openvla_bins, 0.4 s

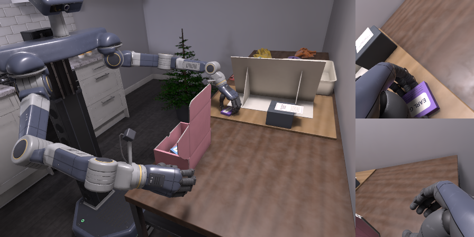R 13 154 658, 44 8 89, 88 18 -45, 37, tips 15 21 124, 21 73 126, 4 73 125, -13 73 122, -27 75 110. L 265 -41 1167, 8 87 49, -70 -30 64, 49, tips 15 -14 124, 21 -78 125, 4 -78 125, -13 -77 122, -27 -74 109. Base. Camera 587, -8 -87 -49

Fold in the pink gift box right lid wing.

128 128 128 128 128 128 98 128 128 128 128 128 128 128 128 128 128 128 128 128 128 128 123 79 100 128 128 128 91 128 128 128 128 128 128 128 128 128 128 128 128 128 128 128 128 128 128
